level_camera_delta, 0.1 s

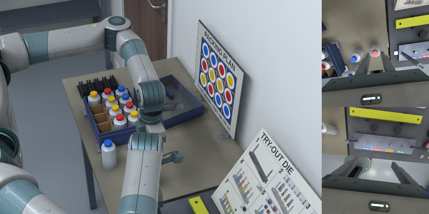R -28 1013 768, 0 100 0, 30 0 -95, 128. L -20 1094 1071, 0 100 0, 35 0 -94, 42. Base. Camera 1228, 1 64 77, 100 -1 0

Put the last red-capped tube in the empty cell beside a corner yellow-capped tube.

R500500500500500500500 L499519502500500500500 B500500500
